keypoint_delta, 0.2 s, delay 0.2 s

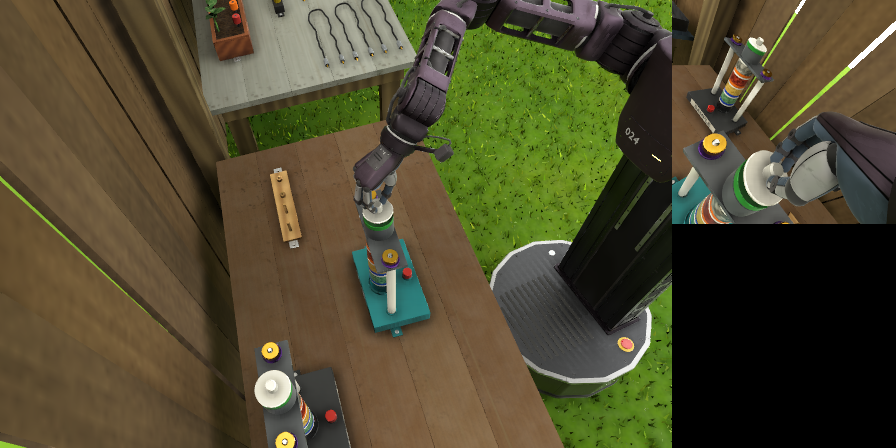R -2 736 523, -3 100 -9, -86 -7 -50, 11, tips 12 26 104, 20 49 105, 5 49 105, -9 36 47, -18 35 43. Base. Camera 1099, -9 83 55, 99 10 0

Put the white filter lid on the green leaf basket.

R500511499491499495509500506t502511497i498490496m500497499r500500500l500500500 B500500500
